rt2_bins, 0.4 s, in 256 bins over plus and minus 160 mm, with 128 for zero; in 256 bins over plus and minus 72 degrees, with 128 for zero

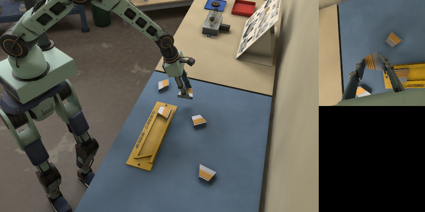R 510 440 955, 28 26 -92, 50 -86 -9, 49. Camera 1077 -382 1852, -47 53 -71, 74 67 1

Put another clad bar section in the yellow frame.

0 126 72 128 136 139 58 182
